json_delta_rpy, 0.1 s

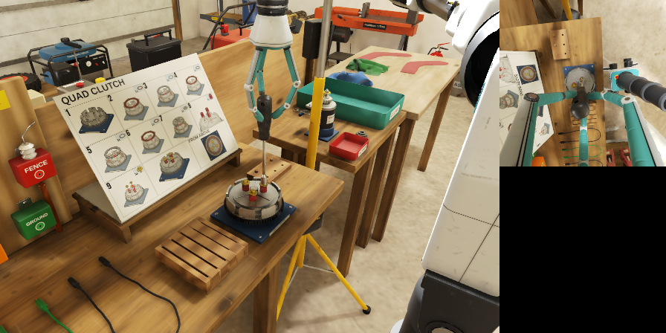R 434 -199 266, 0 2 -100, -78 62 1, 27, tips 0 -20 198, 12 11 198, -20 14 199. Base. Camera 59 414 591, 48 -69 -54, -82 -57 0

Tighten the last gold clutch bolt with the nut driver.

{"arm": {"position": {"x": 0.9, "y": 1.3, "z": 0.0}, "rotation": {"roll": -0.3, "pitch": 0.1, "yaw": 0.0}, "grip": 0.17}}
